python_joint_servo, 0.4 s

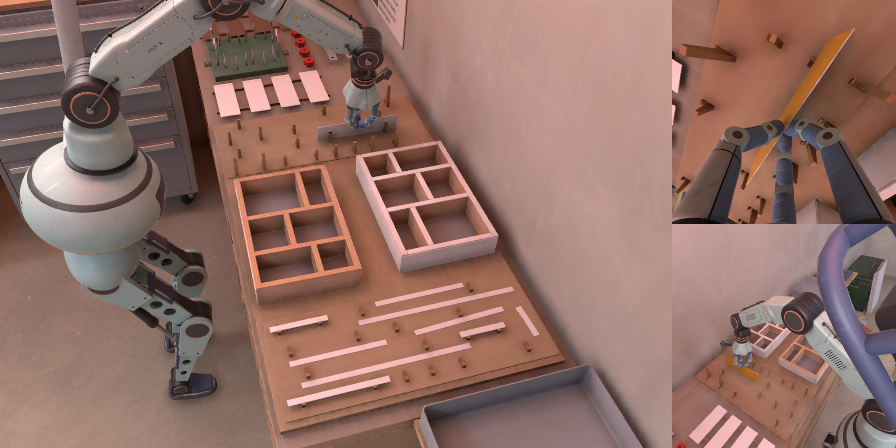R joints 3 43 75 16 56 78, 590 22 69, 0 22 -98, 1 -98 -22, 0, tips 0 -9 146, 6 4 146, -6 4 146. Torso joints 274. Base. Camera 206 -1271 1079, 17 68 -72, 97 -25 0
arm.servo_j([0.053, 0.749, 1.311, 0.274, 0.972, 1.354])
arm.gripper.move(0.000)
arm.move_thumb(0.000, -0.009, 0.146)
arm.move_index(0.006, 0.004, 0.146)
arm.move_middle(-0.006, 0.004, 0.146)
torso.move(0.274)
base.move(0.000, 0.000, 0.000)

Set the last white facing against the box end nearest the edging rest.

arm.servo_j([0.072, 0.620, 1.386, 0.294, 1.034, 1.339])
arm.move_thumb(0.000, 0.000, 0.142)
arm.move_index(-0.003, -0.002, 0.140)
arm.move_middle(0.003, -0.003, 0.140)
